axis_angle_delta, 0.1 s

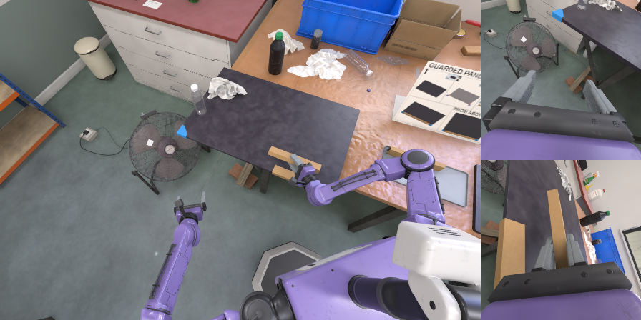R 532 -96 923, 95 6 -31, 31 -29 90, 25. L 518 377 905, 82 -13 -56, -16 -99 0, 94. Base. Camera 178 235 1823, 43 -11 -90, -32 -95 -4

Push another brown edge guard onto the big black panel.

right position: 2.6 7.6 0.1; rotation: -0.68 -0.74 0.00 9.3; gripper: 0.0
left position: 0.0 0.0 0.0; rotation: -0.67 -0.66 -0.33 0.1
base: 0.0 0.0 0.0
